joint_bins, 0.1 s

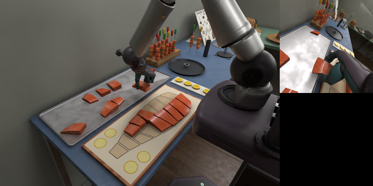R joints -12 42 0 110 125 -48 -28, 490 -27 83, 13 0 -99, -5 -100 0, 42, tips 15 19 125, 23 76 125, 6 75 125, -10 41 61, -21 40 55. Torso joints 778. Base. Camera 21 580 571, 51 -64 -57, -77 -63 2

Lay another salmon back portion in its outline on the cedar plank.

118 124 128 140 129 130 140 72 128 128 128 128 128 128 128 128 128 128 128 128 128 128 128 128 128 128 128
